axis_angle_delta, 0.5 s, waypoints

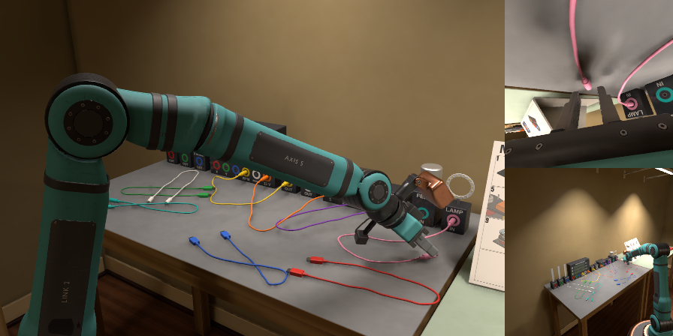R 836 -212 32, 66 -24 -71, 34 94 0, 28. Camera 23 -783 561, 50 80 -34, 84 -54 -3

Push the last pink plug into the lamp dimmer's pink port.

position: 0.2 -0.1 -1.5
